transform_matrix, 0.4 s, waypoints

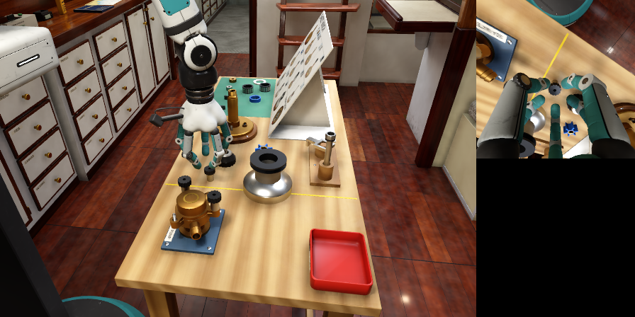R 439 264 67, 0 0 -100, 33 94 0, 41, tips 0 -28 147, 27 -9 146, 17 23 147, -17 23 146, -27 -8 147. Base. Camera 685 -391 529, -20 80 -56, 97 23 -2
matrix: -0.943 0.334 -0.003 0.439 0.334 0.943 0.003 0.264 0.003 0.002 -1.000 0.067; gripper: 0.041; thumb: 0.000 -0.028 0.147; index: 0.027 -0.009 0.146; middle: 0.017 0.023 0.147; ring: -0.017 0.023 0.146; little: -0.027 -0.008 0.147
base: 0.000 0.000 0.000

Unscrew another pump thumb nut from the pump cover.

matrix: -0.811 0.584 0.005 0.440 0.584 0.811 0.000 0.262 -0.004 0.003 -1.000 0.084; gripper: 0.037; thumb: 0.000 -0.026 0.146; index: 0.025 -0.008 0.146; middle: 0.015 0.021 0.147; ring: -0.015 0.021 0.146; little: -0.025 -0.008 0.146
